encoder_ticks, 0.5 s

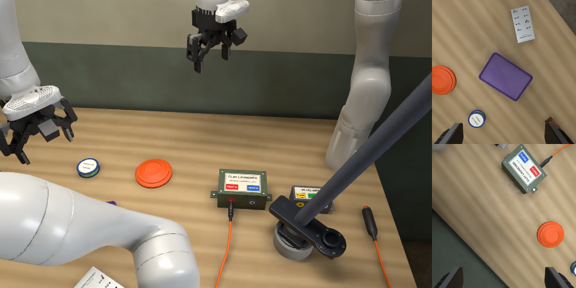R joints 28 13 -14 89 3 79 138, 368 -78 326, 0 0 -100, 0 100 0, 85. L joints 117 -39 82 102 38 86 139, 419 345 291, 0 0 -100, 0 100 0, 85. Camera -166 448 794, 49 -50 -71, -71 -71 1
2369,2196,1891,3057,2084,2943,3614,85,3377,1610,2977,3210,2482,3023,3631,85

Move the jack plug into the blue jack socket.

2401,2213,1887,3065,2097,2941,3542,85,3377,1610,2977,3209,2482,3023,3631,85
